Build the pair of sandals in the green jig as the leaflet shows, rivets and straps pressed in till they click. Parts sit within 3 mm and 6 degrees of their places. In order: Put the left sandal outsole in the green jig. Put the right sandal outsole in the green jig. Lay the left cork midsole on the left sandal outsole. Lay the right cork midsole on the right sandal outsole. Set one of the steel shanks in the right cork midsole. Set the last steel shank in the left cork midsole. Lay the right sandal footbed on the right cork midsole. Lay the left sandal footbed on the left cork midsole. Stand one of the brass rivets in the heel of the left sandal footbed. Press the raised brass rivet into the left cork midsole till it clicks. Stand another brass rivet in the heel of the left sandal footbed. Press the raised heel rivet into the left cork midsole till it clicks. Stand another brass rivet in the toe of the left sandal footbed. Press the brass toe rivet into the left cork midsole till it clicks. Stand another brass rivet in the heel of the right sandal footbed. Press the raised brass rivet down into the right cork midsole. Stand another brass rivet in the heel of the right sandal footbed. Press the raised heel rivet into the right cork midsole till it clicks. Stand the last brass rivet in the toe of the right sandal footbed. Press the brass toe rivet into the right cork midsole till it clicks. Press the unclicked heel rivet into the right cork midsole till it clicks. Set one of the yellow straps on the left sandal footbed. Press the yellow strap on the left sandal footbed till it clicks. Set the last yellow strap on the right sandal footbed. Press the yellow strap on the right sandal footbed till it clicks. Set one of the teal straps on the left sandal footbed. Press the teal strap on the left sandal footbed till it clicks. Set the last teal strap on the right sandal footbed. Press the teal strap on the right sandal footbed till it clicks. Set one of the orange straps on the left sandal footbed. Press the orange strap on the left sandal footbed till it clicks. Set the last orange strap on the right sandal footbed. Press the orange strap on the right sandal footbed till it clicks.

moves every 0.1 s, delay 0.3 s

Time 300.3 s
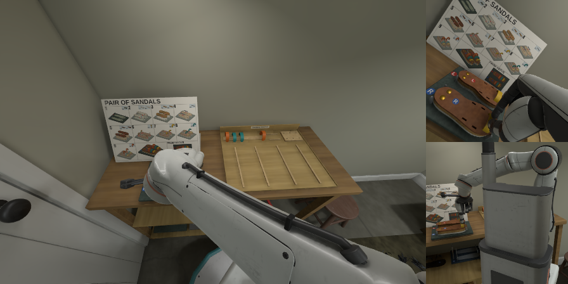C546 R475628321500600501494499600000t522555675i523577676m509563598r486558587l470557579e557534222 E543546

R505496505t501490500i499509500l500501502
R509494510t501486500i499514500r500501502
R515494518t500483500i499517500
R520497524501500500500t499483500i499518500
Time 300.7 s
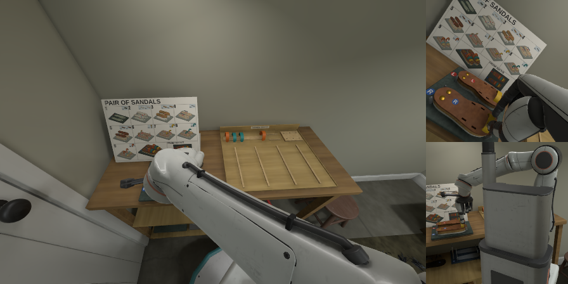C546 R475628321500600501494499600001t521550676i522583678m509561605r486556592l470555583e557534222 E543546

R525498530t500488500
R528499534502500500500
R531500537503500500500
R533499539503500500500t500499500
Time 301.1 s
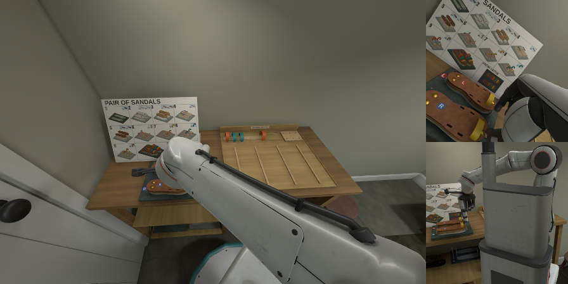C546 R481626328500600502494498600029t521532677i521602678m509562605r486557594l470556585e557534222 E543546

R533499539503501500500
R533500540503501500500
R534500540504500500500
R533499539504500500500
